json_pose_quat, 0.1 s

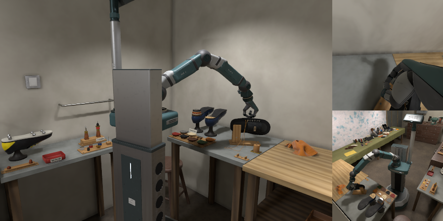R 619 -364 162, 2 34 -94, 49 -82 -29, 0, tips 18 38 106, 19 50 108, 7 45 64. Base. Camera -869 -701 495, 81 55 -19, 56 -83 0
{"arm": {"position": [0.619, -0.364, 0.162], "rotation": [0.164, -0.954, -0.246, -0.055], "gripper": 0.000, "thumb": [0.018, 0.038, 0.106], "index": [0.019, 0.050, 0.108], "middle": [0.007, 0.045, 0.064]}, "base": [0.000, 0.000, 0.000]}

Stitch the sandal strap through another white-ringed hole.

{"arm": {"position": [0.614, -0.369, 0.160], "rotation": [0.172, -0.953, -0.244, -0.045], "thumb": [0.018, 0.043, 0.104], "index": [0.020, 0.046, 0.105], "middle": [0.007, 0.045, 0.063]}}
